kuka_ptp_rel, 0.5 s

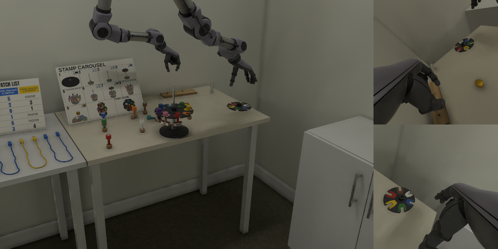R joints 33 -16 36 152 35 -158, 605 17 991, 0 0 -100, 100 0 0, 96, tips 15 -12 123, 26 105 124, 5 106 125, -16 106 122, -40 102 103. L joints -15 19 97 18 -43 -1, 394 376 1000, 2 1 -100, -100 5 -2, 18, tips 15 -23 125, 22 -69 126, 5 -44 74, -11 -40 66, -27 -37 59. Torso joints 769. Base. Camera -596 -1518 1608, 45 79 -41, 87 -49 1

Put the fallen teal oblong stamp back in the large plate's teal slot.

R: PTP_REL {A1 0.11, A2 0.02, A3 -0.14, A4 -0.01, A5 -0.05, A6 0.05}
L: PTP_REL {A1 -7.45, A2 1.46, A3 2.83, A4 16.73, A5 7.45, A6 -29.11}
L: GRIP(18.2)
